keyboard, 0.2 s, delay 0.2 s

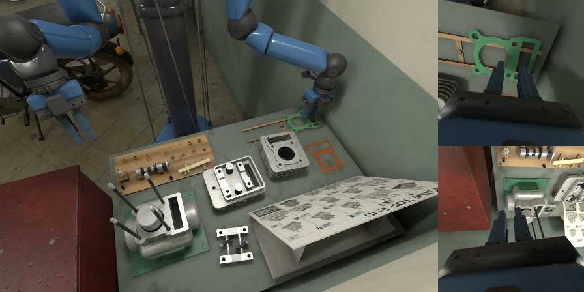R -320 438 310, 22 91 -36, 85 0 52, 17. L 365 674 593, 0 100 -2, 95 1 30, 28. Base. Camera 714, 0 84 54, 100 -1 0

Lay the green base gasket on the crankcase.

-
